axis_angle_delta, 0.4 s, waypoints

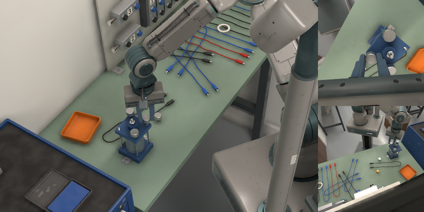R 334 362 150, 0 0 -100, 22 98 0, 23. Base. Camera -678 629 1336, 65 -20 -74, -34 -94 -5

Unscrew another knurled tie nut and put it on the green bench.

position: -0.1 0.0 0.3; rotation: 0.00 0.00 1.00 51.3; gripper: 0.0
base: 0.0 0.0 0.0
